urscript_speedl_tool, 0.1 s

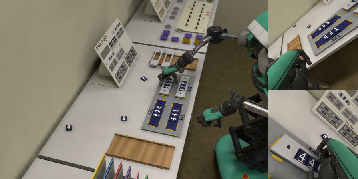R 210 1214 1617, 1 100 1, -96 0 28, 30, tips 16 16 107, 16 78 108, 6 44 74, -10 40 66, -21 39 59. L 368 1132 1155, 0 100 1, 96 0 -28, 30, tips 16 -16 107, 16 -78 108, 6 -43 74, -10 -40 66, -21 -39 60. Base. Camera 2023, 0 62 79, 100 0 0

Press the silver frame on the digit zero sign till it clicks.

speedl(in_tool([0.000, 0.000, 0.000, 0.00, 0.00, 0.00]), a=5) # right
rq_move(187) # right
set_thumb([0.001, 0.010, 0.002]) # right
set_index([0.000, 0.000, 0.000]) # right
set_middle([0.000, 0.000, 0.000]) # right
set_ring([0.000, 0.000, 0.000]) # right
set_little([0.000, 0.000, 0.000]) # right
speedl(in_tool([0.000, 0.000, 0.000, 0.00, 0.00, 0.00]), a=5) # left
rq_move(176) # left
set_thumb([0.000, 0.000, 0.000]) # left
set_index([0.000, 0.000, 0.000]) # left
set_middle([0.000, 0.000, 0.000]) # left
set_ring([0.000, 0.000, 0.000]) # left
set_little([0.000, 0.000, 0.000]) # left
set_base([0.000, 0.000, 0.00])
